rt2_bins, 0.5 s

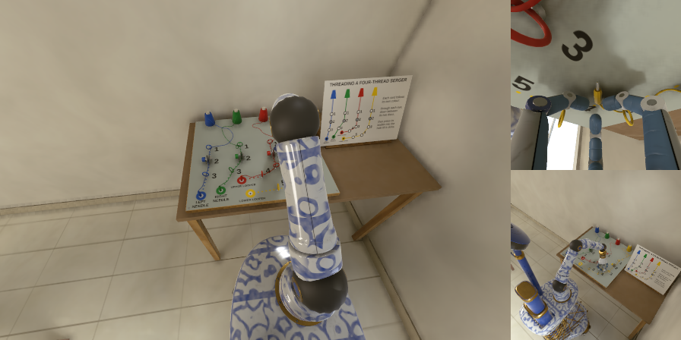R 490 -113 792, -27 -33 -90, 37 -90 22, 22, tips 0 -19 132, 16 10 132, -17 9 133. Base. Head -6 51. Camera 15 142 1426, 62 -7 -78, -11 -99 0

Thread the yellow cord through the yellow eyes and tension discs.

0 129 130 120 128 128 132 215 128 128 128 128 128 128 128 128 128 128 128 128 128 128
